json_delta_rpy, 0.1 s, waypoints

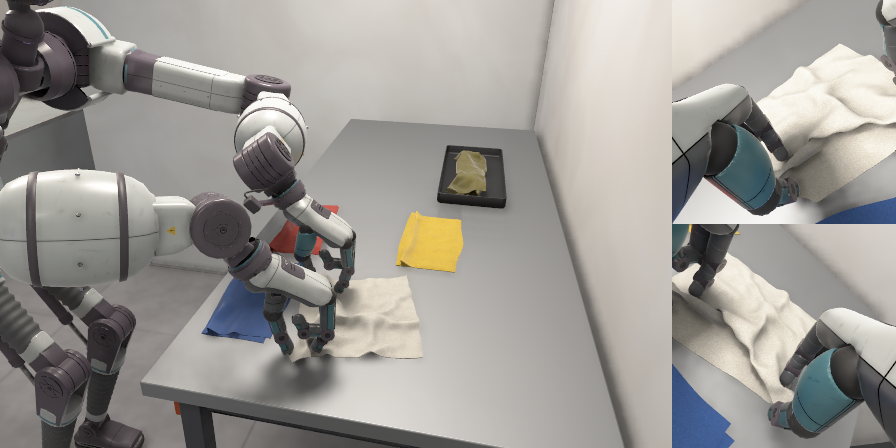R 815 -318 882, -3 0 -100, 95 32 -3, 12, tips 22 36 153, 23 83 155, 8 54 93. L 807 -138 882, -2 -2 -100, -99 -14 3, 12, tips 21 -36 153, 23 -83 155, 9 -54 93. Base. Camera 1038 -982 1435, -22 87 -44, 97 24 0

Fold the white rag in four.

{"right": {"position": {"x": -2.1, "y": -1.2, "z": -3.0}, "rotation": {"roll": -0.1, "pitch": 0.4, "yaw": -0.1}, "grip": 0.15, "thumb": {"thumb_x": 0.0, "thumb_y": -3.1, "thumb_z": 0.1}, "index": {"index_x": -0.6, "index_y": 6.0, "index_z": -0.1}, "middle": {"middle_x": -0.1, "middle_y": -0.5, "middle_z": -0.6}}, "left": {"position": {"x": -1.3, "y": 0.3, "z": -3.1}, "rotation": {"roll": 0.5, "pitch": 0.6, "yaw": 0.3}, "grip": 0.16, "thumb": {"thumb_x": 0.0, "thumb_y": 5.0, "thumb_z": 0.0}, "index": {"index_x": -1.0, "index_y": -7.0, "index_z": 0.0}, "middle": {"middle_x": -0.1, "middle_y": 0.2, "middle_z": 0.0}}, "base": {"forward": -0.2, "left": 0.1, "turn_left": 0.0}}
